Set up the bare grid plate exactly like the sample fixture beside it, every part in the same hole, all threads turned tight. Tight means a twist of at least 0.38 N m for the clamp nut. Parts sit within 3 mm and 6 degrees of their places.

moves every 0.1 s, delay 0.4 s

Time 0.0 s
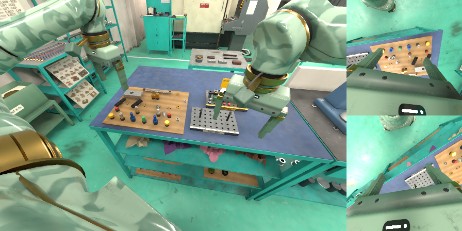C545 R544564305500600499416501554110e595506253 L447559351500600499416500554110e391526312

hold
B501500500
B504499502
R500500500 L500500500 B507498503
B511497504
B515497506
B517496508
B520495509
B523495509
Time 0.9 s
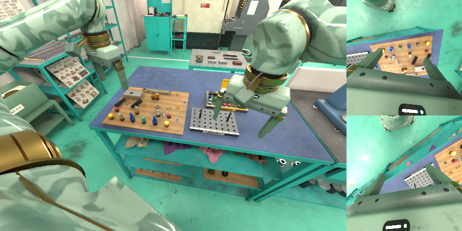C545 R544564305500600499416501554110e595506254 L447559351500600500416500554110e391526312

B525495510
B526494511
B527494512
B528494512
B528494511
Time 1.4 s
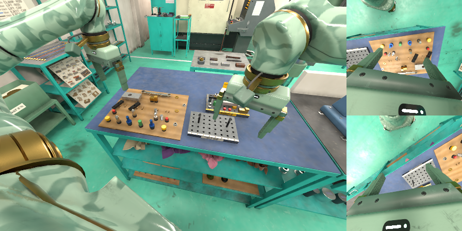C545 R544564305500600499416501554110e595506254 L447559351500600499416500554110e390526312

B527494511
B526494511
B525494511
L500499499 B523495510
B521495509
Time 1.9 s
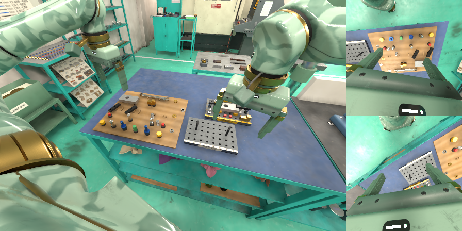C545 R544564305500600499416501554110e594506252 L447559351500600499416500554110e390526311

B518496507
B515497506
B511497505
B508498503
B504499502
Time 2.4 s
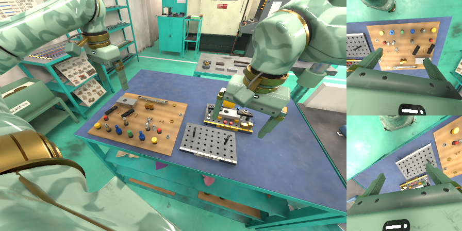C545 R544564305500600499416501554110e595506253 L447559351500600499416500554110e390526312

hold
hold
hold
hold
hold
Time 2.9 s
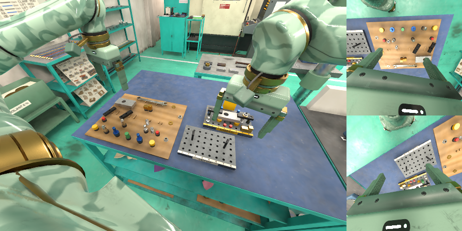C545 R544564305500600499416501554110e595506253 L447559351500600499416500554110e390526312

R500502500 L500502500
R500508500e500505501 L500509500e502515503
R500517500e501512502 L501517500e503528506
R500524500e503519503 L502524501499500500500e503534506
R501526501e504521504 L501526501e502533505
